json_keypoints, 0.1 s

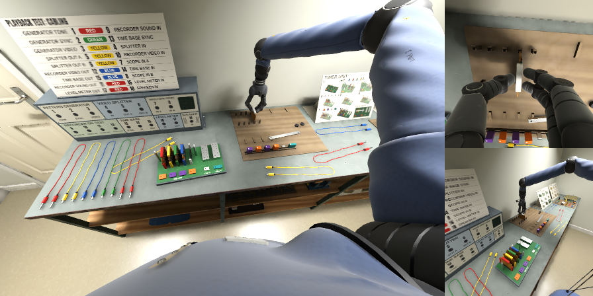R 913 -324 93, -1 0 -100, 2 -100 0, 14, tips 0 -19 176, 15 18 178, -15 17 178. Base. Head -7 52. Camera 133 -15 712, 61 -7 -79, -12 -99 0
{"arm": {"points": [914.1, -323.7, 213.0, 913.1, -306.8, 92.9, 913.7, -341.1, 93.0], "thumb": [0.0, -19.2, 176.2], "index": [15.2, 17.5, 178.2], "middle": [-15.2, 17.4, 178.1]}, "base": [0.0, 0.0, 0.000], "head": [-0.122, 0.903]}

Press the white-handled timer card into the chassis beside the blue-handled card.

{"arm": {"points": [914.1, -323.7, 213.1, 913.3, -311.0, 93.1, 913.8, -336.9, 93.2], "thumb": [0.0, -15.2, 176.2], "index": [15.2, 12.5, 178.2], "middle": [-15.2, 12.4, 178.1]}, "base": [0.1, 0.0, 0.000]}
